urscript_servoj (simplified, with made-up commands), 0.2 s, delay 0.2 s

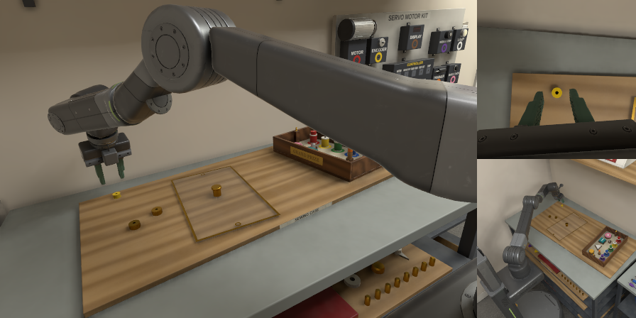R joints -34 80 18 -10 61 27, 811 394 80, 36 7 -93, 18 -98 0, 40. Torso joints 522. Base. Camera 27 353 381, 85 -37 -38, -44 -90 -9
servoj([-0.5967, 1.4016, 0.3228, -0.1664, 1.0730, 0.4679])
rq_move(163)
set_torso([0.522])
set_base([0.000, 0.000, 0.0000])

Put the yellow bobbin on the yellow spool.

servoj([-0.5965, 1.4620, 0.3157, -0.1715, 1.0204, 0.4781])
rq_move(179)
set_base([0.000, 0.000, 0.0001])
